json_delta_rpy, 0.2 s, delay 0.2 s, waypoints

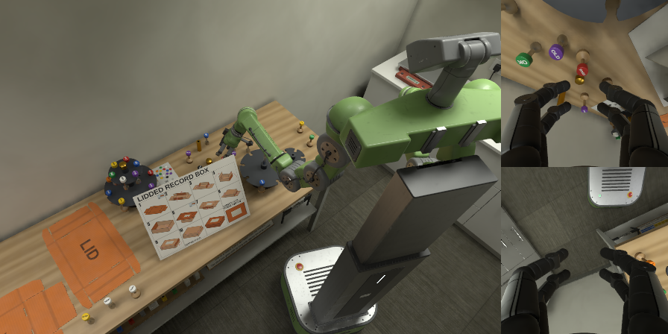R 373 -265 190, 0 0 -100, 0 100 0, 46, tips 18 -31 146, 18 31 147, -18 31 147, -18 -31 147. L 515 480 133, 18 38 -91, -90 44 0, 41, tips 19 29 146, 18 -29 146, -18 -29 146, -18 29 146. Base. Camera -495 647 1324, 59 -18 -79, -24 -97 4

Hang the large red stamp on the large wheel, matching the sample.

{"right": {"position": {"x": -0.2, "y": -0.3, "z": -0.1}, "grip": 0.37, "thumb": {"thumb_x": 0.0, "thumb_y": 0.1, "thumb_z": 0.5}, "index": {"index_x": 0.0, "index_y": -0.5, "index_z": 0.3}, "middle": {"middle_x": 0.0, "middle_y": -0.5, "middle_z": 0.3}, "ring": {"ring_x": 0.0, "ring_y": 0.5, "ring_z": 0.3}}, "left": {"position": {"x": 6.6, "y": 3.5, "z": -20.5}, "rotation": {"roll": -0.9, "pitch": -0.1, "yaw": -1.2}, "thumb": {"thumb_x": 0.0, "thumb_y": 0.1, "thumb_z": 0.0}, "index": {"index_x": 0.0, "index_y": -0.2, "index_z": 0.0}, "middle": {"middle_x": 0.0, "middle_y": 0.0, "middle_z": -0.3}, "ring": {"ring_x": 0.0, "ring_y": 0.0, "ring_z": -0.3}}, "base": {"forward": 0.2, "left": -0.3, "turn_left": 0.0}}
